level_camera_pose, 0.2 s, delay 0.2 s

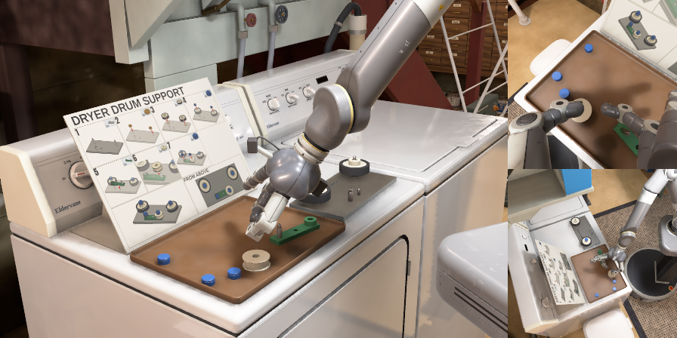R -19 503 1058, -58 81 8, 7 -5 100, 26, tips 0 -25 158, 30 125 157, 0 24 161, -30 122 159. Camera 579, -1 35 94, 100 3 0
R495626515442581508507495600026t500500500i500500500m500500500r500500500

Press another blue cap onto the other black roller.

R488629501443582495484495599026r500503497
